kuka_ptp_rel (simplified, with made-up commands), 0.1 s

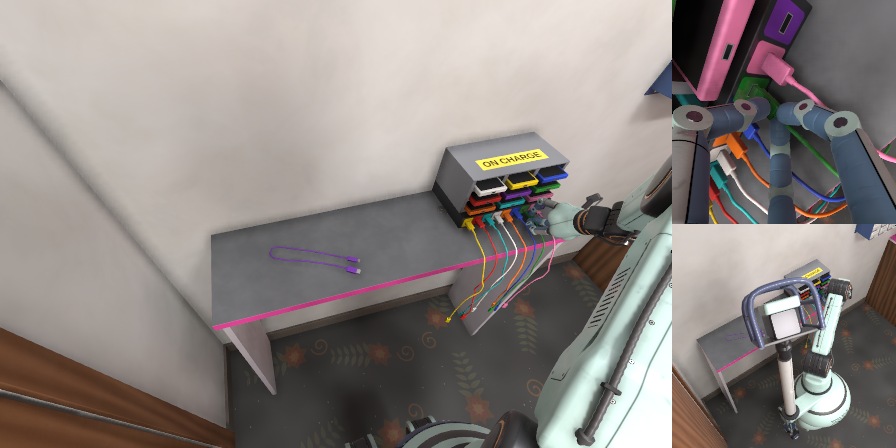R joints 58 52 86 80 40 58, 441 -499 870, 67 -3 -74, -74 0 -67, 6, tips 0 -22 144, 6 -1 144, -5 -1 143. Torso joints 278. Base. Head -15 50. Camera 46 190 1524, 62 -17 -77, -26 -97 0

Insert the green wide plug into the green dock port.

PTP_REL {A1 0.04, A2 -0.02, A3 0.04, A4 0.03, A5 0.04, A6 -0.06}
GRIP(5.1)
SET_thumb({thumb_x 0.0, thumb_y 1.5, thumb_z 1.1})
SET_index({index_x -1.0, index_y 0.7, index_z -0.6})
SET_middle({middle_x 2.1, middle_y 0.8, middle_z -1.5})
